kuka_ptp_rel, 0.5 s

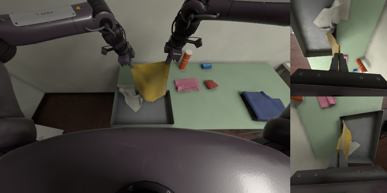R joints 120 32 -116 98 -67 17 67, 547 -127 463, 18 10 -98, -98 4 -17, 4. L joints 106 33 -104 95 -66 10 61, 552 75 429, 17 -25 -95, 98 -3 18, 3. Torso joints 939. Base. Head 0 62. Camera 123 0 851, 46 0 -89, 0 -100 0

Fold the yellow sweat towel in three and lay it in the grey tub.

R: PTP_REL {A1 -0.12, A2 -0.17, A3 -0.05, A4 -0.37, A5 0.05, A6 0.07, A7 -0.18}
R: GRIP(6.1)
L: PTP_REL {A1 0.03, A2 -0.17, A3 -0.04, A4 -0.51, A5 -0.18, A6 0.42, A7 -0.34}
L: GRIP(0.0)
